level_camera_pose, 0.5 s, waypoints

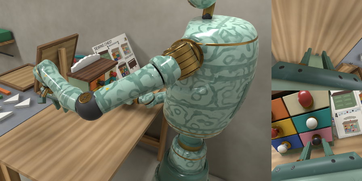R -80 651 1108, -89 10 44, 44 0 90, 36. L -304 572 822, 12 97 23, -90 0 44, 35. Base. Camera 716, 2 49 87, 100 -5 0
R480663527411510544544500590036 L424643456512597523410500544035 B500500500

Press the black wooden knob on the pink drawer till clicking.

R478663528411510544544500590036
